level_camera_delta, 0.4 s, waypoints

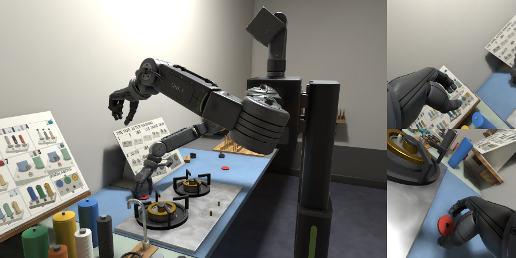R -213 539 1156, 0 100 0, -65 0 -76, 55, tips 13 6 105, 20 73 105, 6 73 105, -8 34 56, -18 33 50. L -205 149 827, -29 94 20, 76 35 -55, 22, tips 13 -22 104, 20 -56 105, 5 -56 105, -8 -34 55, -18 -33 50. Base. Camera 555, 0 21 98, 100 0 0

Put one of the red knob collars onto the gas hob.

R499506500500500500501t500500500i500500500m500500500r500500500l500500500 L500500500500500500499t500500500m500500499r500500500l500500500 B500500500
